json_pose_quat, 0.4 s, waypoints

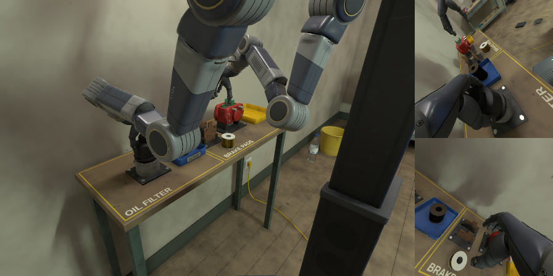R 450 -201 219, 0 0 -100, 100 2 0, 77, tips 15 1 125, 21 93 126, 4 93 126, -13 92 122, -28 94 108. L 496 138 111, 0 0 -100, -1 100 0, 64, tips 16 -9 124, 21 -88 125, 4 -88 125, -12 -82 122, -27 -84 109. Base. Camera -157 505 496, 62 -65 -44, -72 -69 0
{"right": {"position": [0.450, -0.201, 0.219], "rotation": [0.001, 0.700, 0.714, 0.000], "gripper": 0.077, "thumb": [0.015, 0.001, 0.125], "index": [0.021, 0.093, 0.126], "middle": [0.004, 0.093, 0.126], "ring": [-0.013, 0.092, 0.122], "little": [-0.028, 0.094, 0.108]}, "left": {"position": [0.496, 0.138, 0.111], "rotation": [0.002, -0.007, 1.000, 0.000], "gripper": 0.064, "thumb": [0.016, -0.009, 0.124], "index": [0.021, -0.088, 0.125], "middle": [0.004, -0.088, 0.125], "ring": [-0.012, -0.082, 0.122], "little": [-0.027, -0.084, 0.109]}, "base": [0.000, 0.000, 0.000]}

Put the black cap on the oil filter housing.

{"right": {"position": [0.450, -0.202, 0.219], "rotation": [0.001, 0.699, 0.715, -0.001], "thumb": [0.016, 0.001, 0.124]}, "left": {"position": [0.498, 0.140, 0.107], "rotation": [-0.001, 0.255, 0.967, 0.002], "gripper": 0.069, "thumb": [0.016, -0.006, 0.124], "index": [0.020, -0.091, 0.125], "middle": [0.004, -0.092, 0.125], "ring": [-0.012, -0.086, 0.122], "little": [-0.027, -0.086, 0.109]}}
